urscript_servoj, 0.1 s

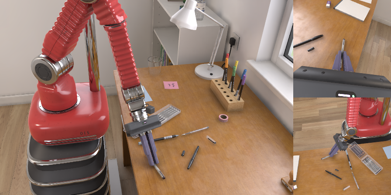R joints -58 27 140 55 -29 162, 363 347 758, 58 19 -79, 30 -95 0, 9. Camera 1127 160 1589, -81 16 -56, 19 98 1
servoj([-1.0154, 0.4708, 2.4397, 0.9651, -0.5032, 2.8338])
rq_move(238)

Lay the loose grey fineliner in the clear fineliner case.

servoj([-1.0151, 0.4080, 2.4451, 1.0550, -0.4730, 2.7318])
rq_move(241)
